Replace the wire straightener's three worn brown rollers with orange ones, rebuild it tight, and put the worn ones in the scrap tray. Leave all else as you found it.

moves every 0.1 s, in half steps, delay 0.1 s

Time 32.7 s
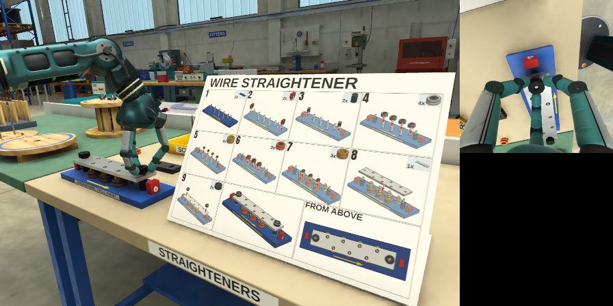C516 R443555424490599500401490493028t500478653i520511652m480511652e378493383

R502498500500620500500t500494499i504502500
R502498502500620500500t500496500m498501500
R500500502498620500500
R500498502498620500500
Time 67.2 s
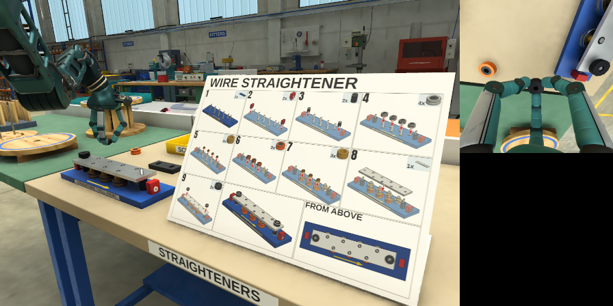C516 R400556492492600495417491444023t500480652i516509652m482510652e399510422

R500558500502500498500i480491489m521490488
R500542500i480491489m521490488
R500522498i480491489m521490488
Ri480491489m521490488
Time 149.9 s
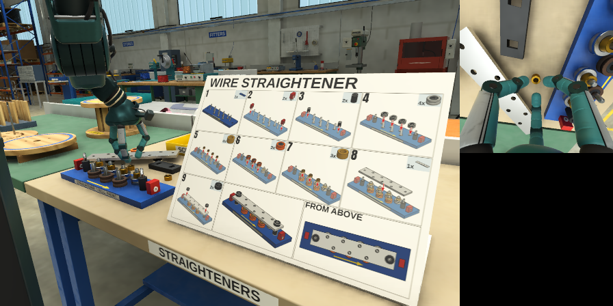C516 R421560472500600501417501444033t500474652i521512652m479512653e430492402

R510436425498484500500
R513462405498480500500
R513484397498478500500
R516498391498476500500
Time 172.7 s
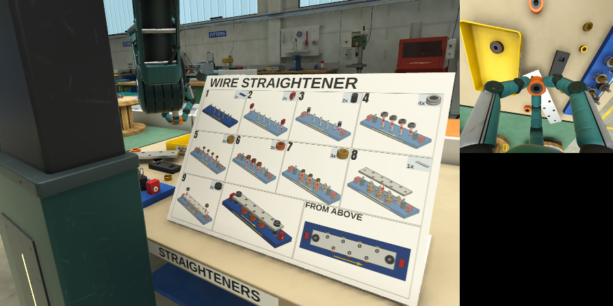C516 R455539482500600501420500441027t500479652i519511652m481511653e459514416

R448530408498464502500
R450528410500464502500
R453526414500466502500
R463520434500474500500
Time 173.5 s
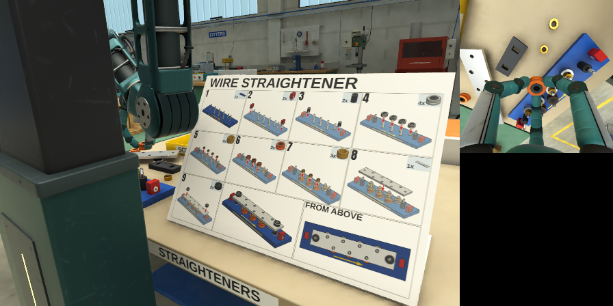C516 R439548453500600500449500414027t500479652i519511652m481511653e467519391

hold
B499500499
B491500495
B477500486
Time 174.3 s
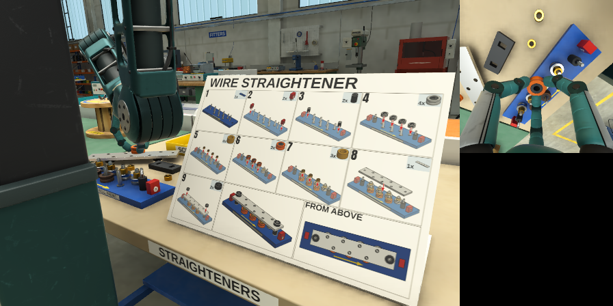C516 R434549444499600499444499417027t500479652i519511652m481511653e458519380

B454501473
B469501482
R505502507 B486500491
Ri481490489m520489490
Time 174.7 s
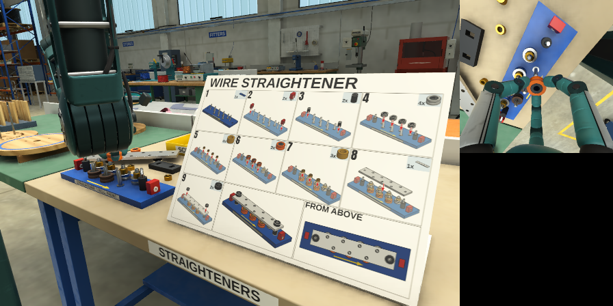C516 R426548431500600500438500422027t500479652i519511652m481511653e445519366

hold
hold
Ri481490490
Rt500513494i484492492m517490491
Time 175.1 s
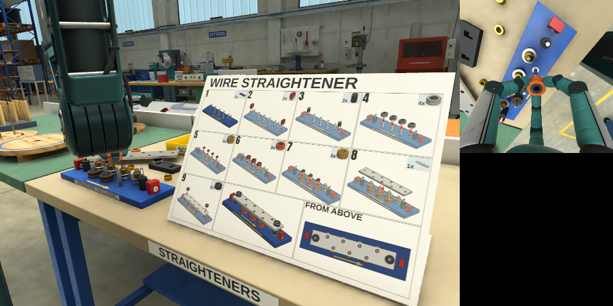C516 R426549431499600500438499422027t500479652i519511652m481511653e445519366

Rt500510495i487494493m514492493
Ri486494493
Ri486494493
Ri486494494
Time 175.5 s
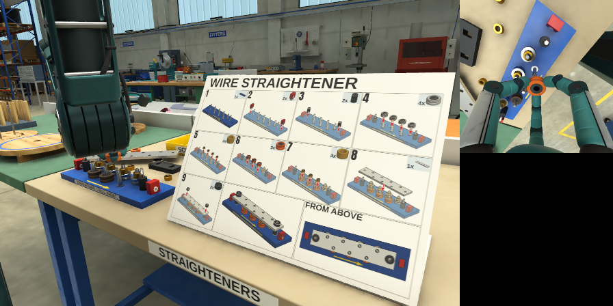C516 R426548431500600500438500422028t500478652i519511652m481511653e445519366

Ri486494494
R500504500i486494494
R502514500i486494494
R504522502i486494494
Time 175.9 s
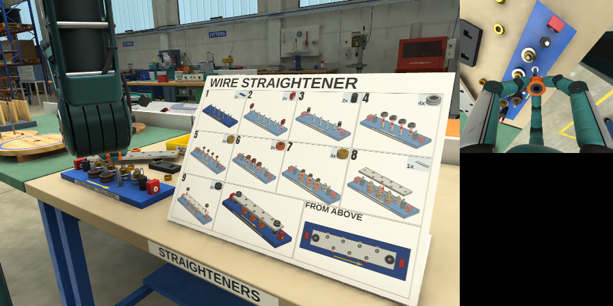C516 R426549431500600500438500422028t500478652i519511652m481511653e445519366

R506524503500502500500i486494494
R504518502i486494494
R502508500i486494494
Ri486494494
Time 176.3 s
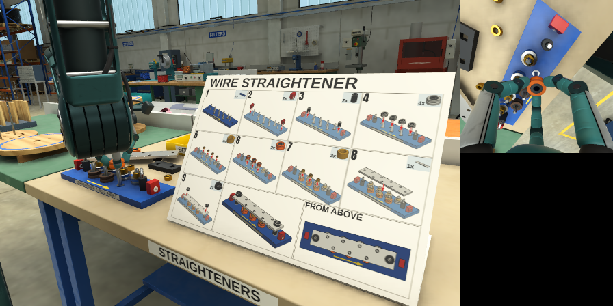C516 R427553432500600500437500422028t500478652i519511652m481511653e446519364

R500500500i486494494
Ri486494494
R500502502i486494494
R502506502i486494494
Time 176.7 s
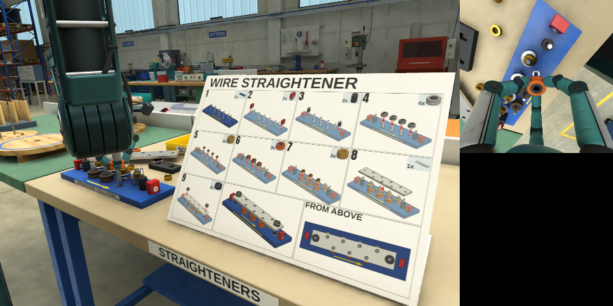C516 R427553432500600500437500422028t500478652i519511652m481511653e446519364

R502510502i486494494
R500512500i486494494
R500516498i486494494
R500520498i486494494
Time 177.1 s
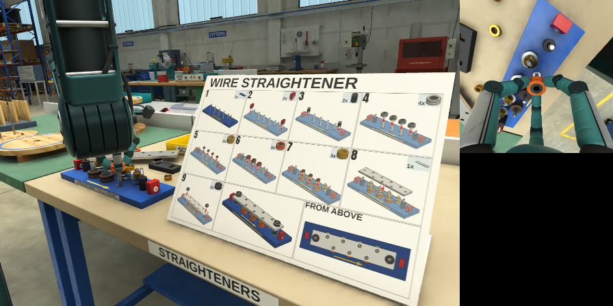C516 R427555432500600500437500422028t500478652i519511652m481511653e446519364

R500526500i486494494
R500532500i486494494
R500534500t500511496i485494494m515491493
R500530500i485494494
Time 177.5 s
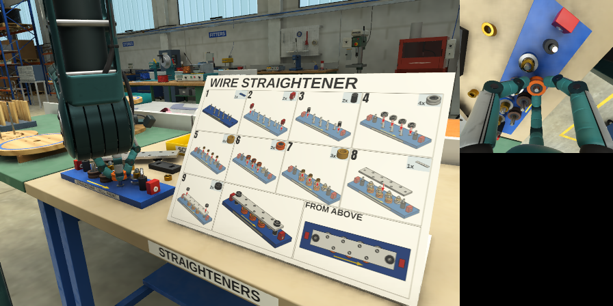C516 R427561432500600500437500422028t500478652i519511652m480511653e447519362

R500520500i485494493
Ri485494493
Ri485494493
Rt500513495i484493492m517490492
Rt500514494i482492491m519489490
R500502500t500507497i490496496m510494496
Rt500499500i500500501m500500501
Ri501500500m499500500
Rt500498500i501501500m499501500
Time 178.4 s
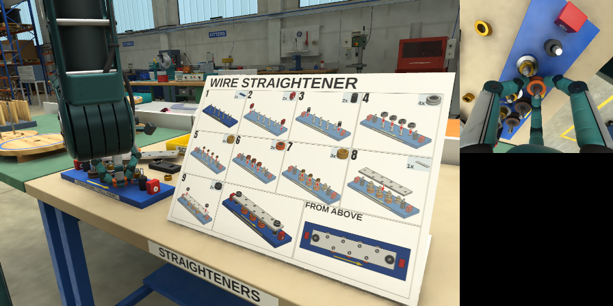C516 R427564432500600500437500422030t500477652i520512653m479512654e447519362

R500496500t500498500i502501499m498501499
R500484500t500497500i502501500m498501500
R500462500i502501500m498501500
R500440500m498501500
R517430506t500499500
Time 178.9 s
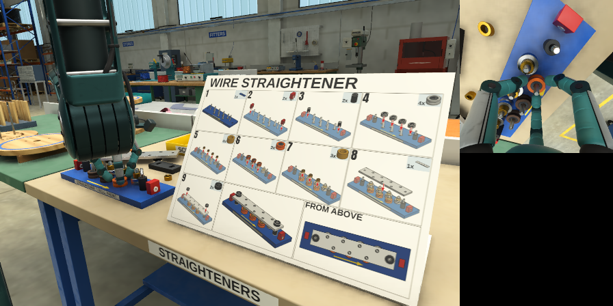C516 R427561432500600500437500422035t500474653i522513652m477513653e447519362

R547436515500498500500
R576458523
R595480529500498498500
R605494532500498498500i501500500
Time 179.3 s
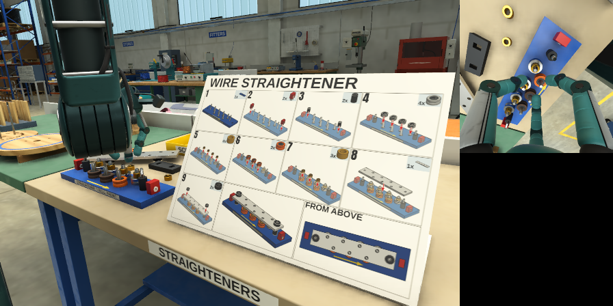C516 R435549434499600500438500422037t500473653i523513652m476514653e446519365

R607500532500496498500
R601512529
R590534526
R564548519
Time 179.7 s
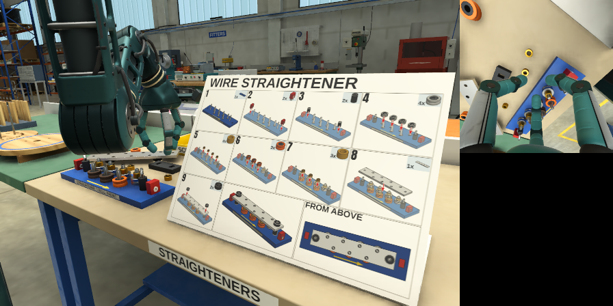C516 R456549441500600500439500420038t500473653i523514652m476514653e446519367

R533548510
R510536503
hold
hold
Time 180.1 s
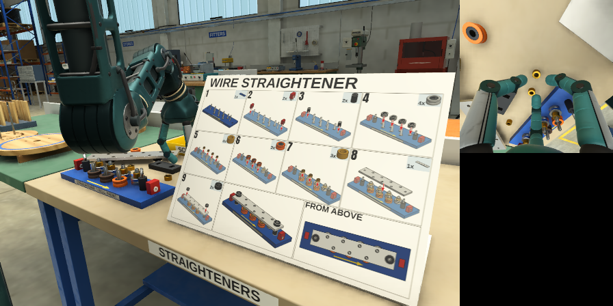C516 R465558443500600500439500420038t500473653i524514652m476514653e447519367

R498500500500498500500
hold
hold
hold
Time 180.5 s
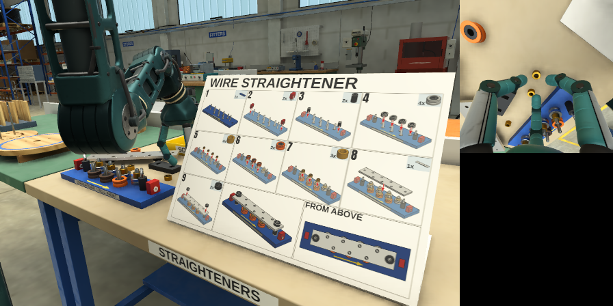C516 R465558443500600500440500420038t500473653i524514652m476514653e447519366

R500512500
R502526498500502500500
R502540498
R502544498
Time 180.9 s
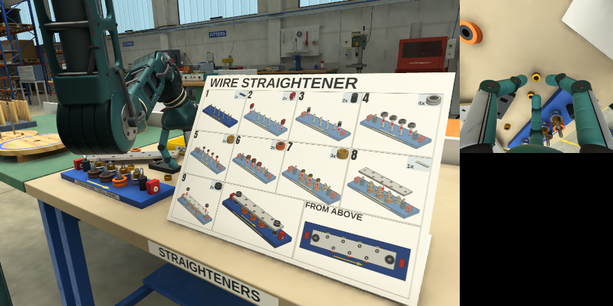C516 R465562443500600500439500420038t500473653i524514652m476514653e447519366

R500540500
R500530500
R500516500
hold
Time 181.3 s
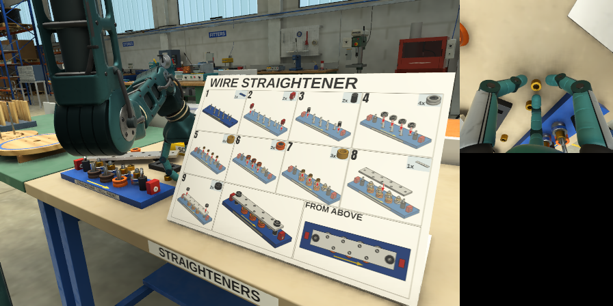C516 R465569443500600500439500420038t500473653i524514652m476514653e446519364

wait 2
Rt500505500i496498500m505497500
hold
Rt500505500i496498500m505497500
Rt500505500i496498500m505497499
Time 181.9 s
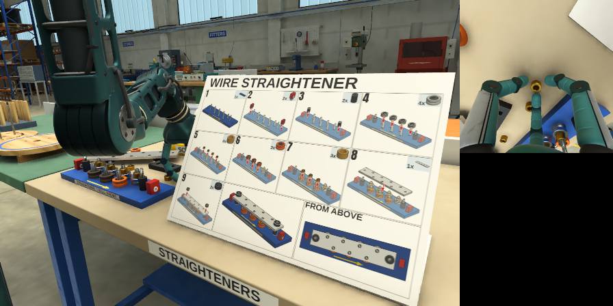C516 R465569443500600500439500420031t500477653i521512652m479512653e446519364

Rt500505500i496498500m505497499
Rt500505500i496498500m505497500
Rt500505500i496498500m504498500
R500498500t500505500i496498500m504498500
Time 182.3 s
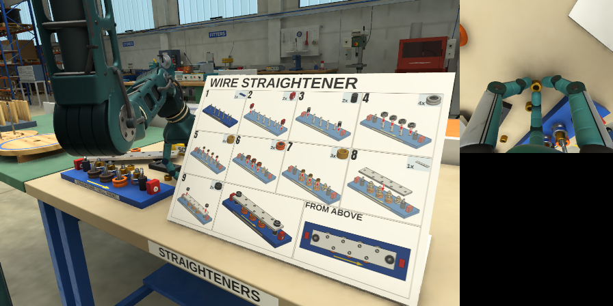C516 R465569443500600500439500420020t500482653i517510652m485509652e446519364

R500484500t500500499i496497500m501500500
R498464500t500502499i498499499m503498499
R492438499t500507497i493496496m509495495
R480420496t500510496i491495494m512493493
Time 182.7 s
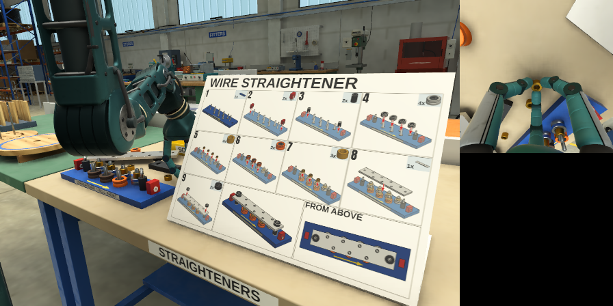C516 R465566443500600500439500420017t500484653i515508653m485508653e447519364

R459420489i490494494
R438434481500502500500t500509495i489494494m513492493
R418460475t500510495i488493494m514492492
R407480472t500511495m515491492
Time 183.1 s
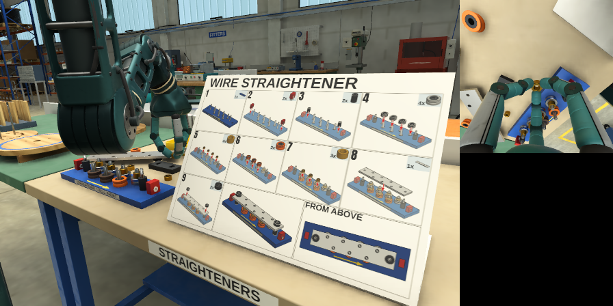C516 R458551441501600501439501421014t500486652i514508652m486508653e446519366

R401494471498502502500
R403500471
R406508473500504502500
R418516477
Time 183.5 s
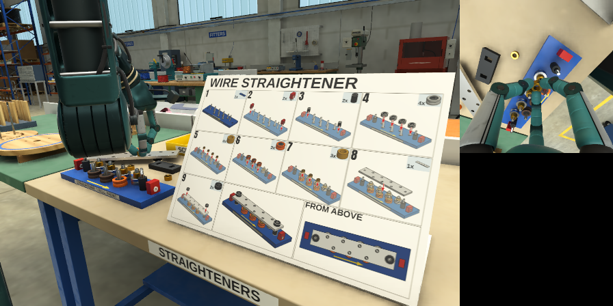C516 R438548435501600500438501421014t500486652i513508652m486508653e446519364

R447526484
R479530494
R496520498t500507497i492496496m511493494
R500508500i492496496m511493494
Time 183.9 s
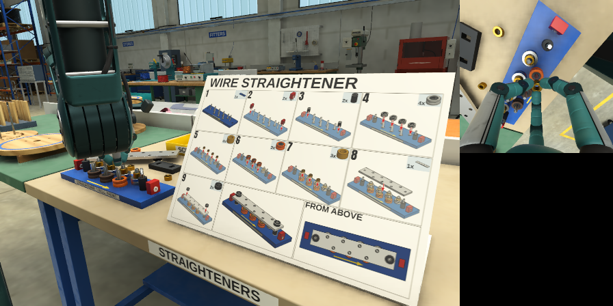C516 R427553432501600501437501422014t500486652i513508652m486508653e446519364

Ri492496496m511493494
Ri492496496m511493494
hold
R502502500498500500500
R502506502
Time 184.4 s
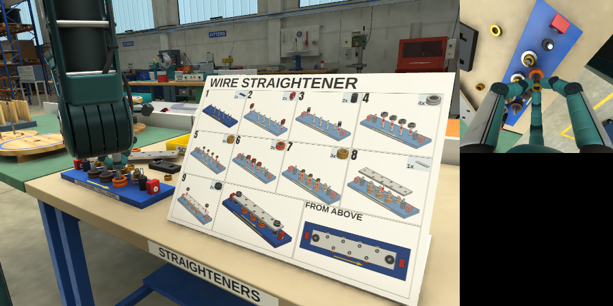C516 R427554432500600500437500422014t500486652i514508652m486508653e446519364

R502510502
R502514502
R500518500
R500522500
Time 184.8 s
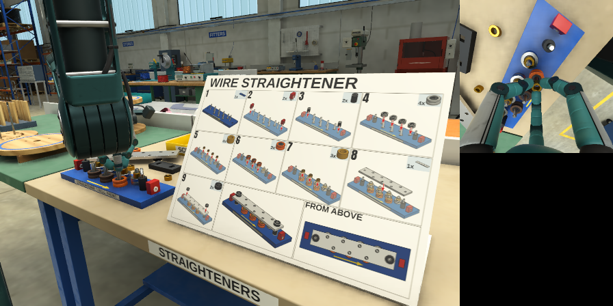C516 R427556432500600499437500422014t500486652i514508652m486508653e446519364

R500524498
R502522500
hold
R500504500
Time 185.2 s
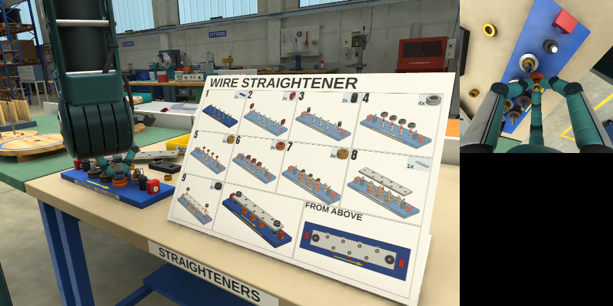C516 R427560432500600499437500422014t500486652i514508652m486508653e447519363

Rt500508496i490496496m512492493
Ri490496496m512491493
Rt500507497i493497497m509494495
Rt500502499i497499498m503498498
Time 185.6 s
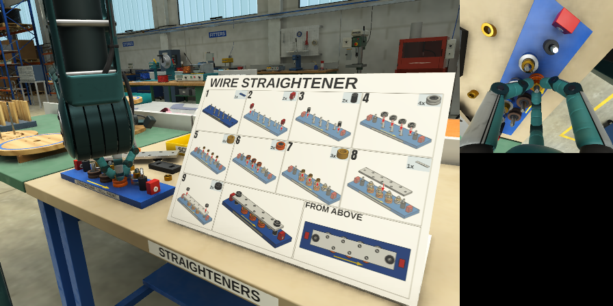C516 R427561432500600500437500422014t500486652i514508652m486508653e447519362

Rt500499500i501500500m499500500
Rt500498500i501501500m499501500
Rt500498500i502501500m499501500
R500494500t500498500i502501500m498501500
R500484500t500494500i505503500m495503500
R500466500t500489500i509505500m491505500
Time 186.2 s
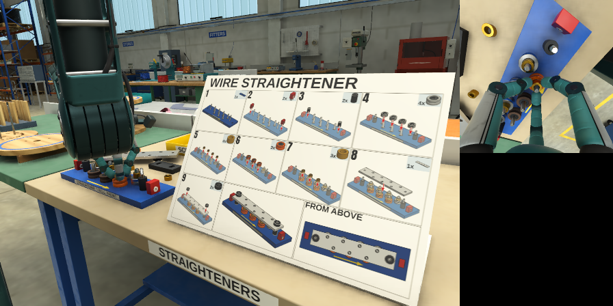C516 R427560432500600499437500422020t500482653i516509652m484510653e447519362

R496454504t500489500i509505500m491505500
R478448518
R458456532
R447490540
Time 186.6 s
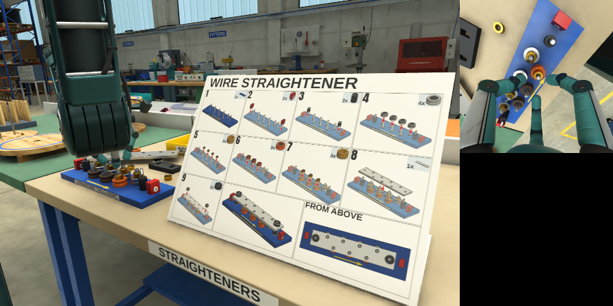C516 R424551434500600500437500422042t500471653i525515652m475515653e445519366

R447530538
R467558525
R489566509
R502556500
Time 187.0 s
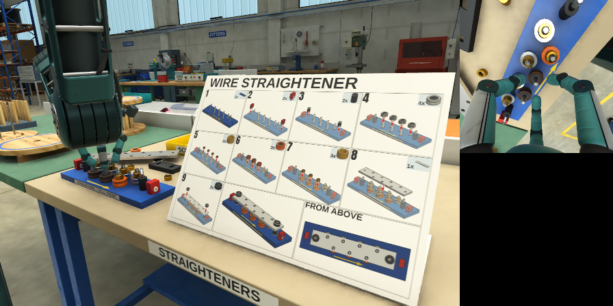C516 R416557440501600499437500422043t500470653i526515652m474515653e439518374

R502538498
R500518498
hold
hold
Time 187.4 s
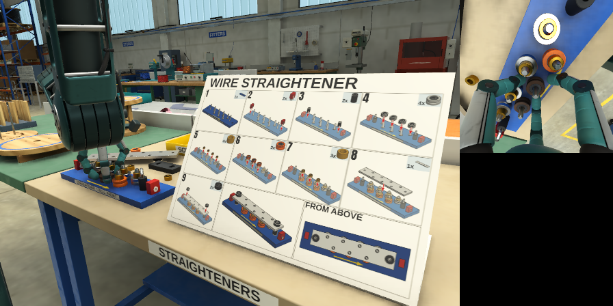C516 R416564440500600499437500422043t500470653i526515652m474515653e440518373

R500500500
Rt500503500i498499500m503498500
Rt500505500i496498500m505497500
Rt500505500m505497500
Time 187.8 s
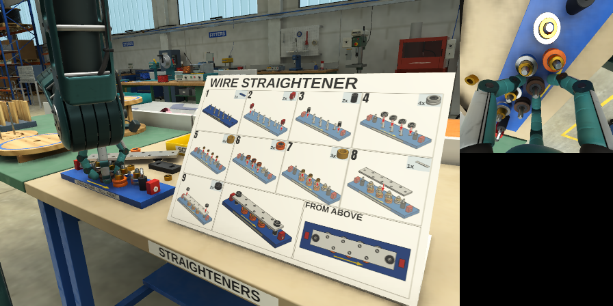C516 R416564440500600500437500422040t500472653i525514652m475514653e440518372

Rt500505500i496498500m505497499
Rt500505500i496498500m506497499
Rt500500499i496498500m501499499
Rt500500499i496498500
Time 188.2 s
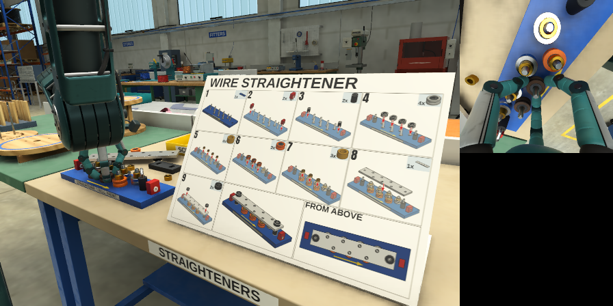C516 R416564440500600500437500422031t500476653i521512652m479512653e440518372

R500500500t500505498i497498499m505497498
R500498500t500512497i491495496m512493495
R500486500t500514495i488493493m516490493
R500466500i488493493
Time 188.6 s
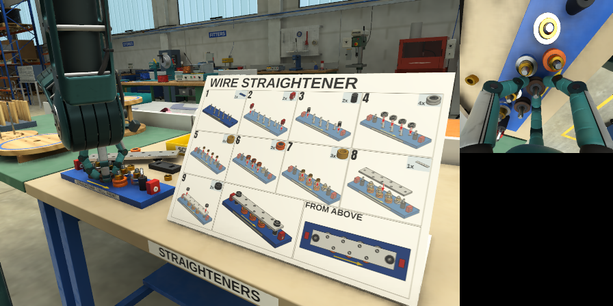C516 R416564440500600500437500422029t500477653i519511652m479512653e440518373

R500438500i488493494
R506418503500502500500
R532430518500514500500
R564458535500526500500t500514494i487493493m517489491
